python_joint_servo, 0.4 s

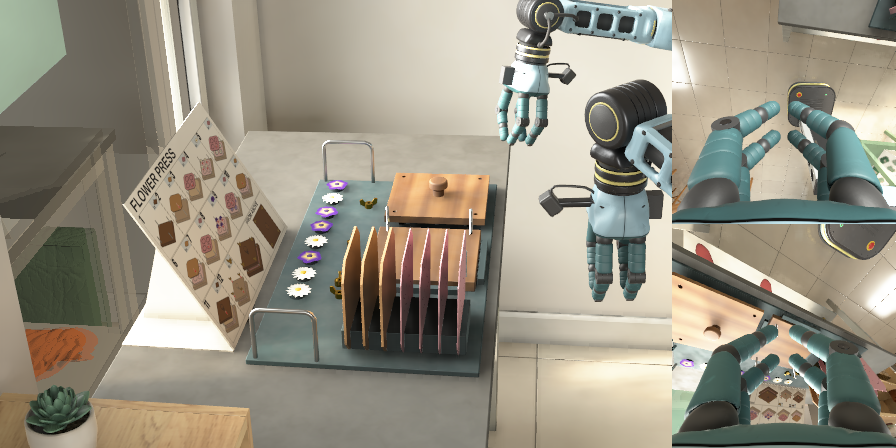R joints 31 84 -19 101 -85 91 82, 444 -429 212, 17 17 -97, -39 92 10, 11, tips 19 -14 131, 19 13 131, -19 13 131, -19 -13 131. L joints 113 65 -85 115 -70 108 -37, 392 259 316, 0 0 -100, 0 -100 0, 8, tips 19 12 131, 19 -12 131, -19 -12 131, -19 12 131. Torso joints 688. Base. Camera 622 1428 1028, 7 -88 -47, -100 -6 -5
right.servo_j([0.542, 1.475, -0.328, 1.770, -1.481, 1.592, 1.431])
right.gripper.move(0.011)
right.move_thumb(0.019, -0.014, 0.131)
right.move_index(0.019, 0.013, 0.131)
right.move_middle(-0.019, 0.013, 0.131)
right.move_ring(-0.019, -0.013, 0.131)
left.servo_j([1.964, 1.142, -1.489, 2.009, -1.224, 1.891, -0.640])
left.gripper.move(0.008)
left.move_thumb(0.019, 0.012, 0.131)
left.move_index(0.019, -0.012, 0.131)
left.move_middle(-0.019, -0.012, 0.131)
left.move_ring(-0.019, 0.012, 0.131)
torso.move(0.688)
base.move(0.000, 0.000, 0.000)

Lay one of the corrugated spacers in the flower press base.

right.servo_j([0.995, 0.911, -0.683, 1.599, -1.694, 1.654, 1.122])
left.servo_j([1.964, 1.144, -1.488, 2.010, -1.223, 1.892, -0.640])
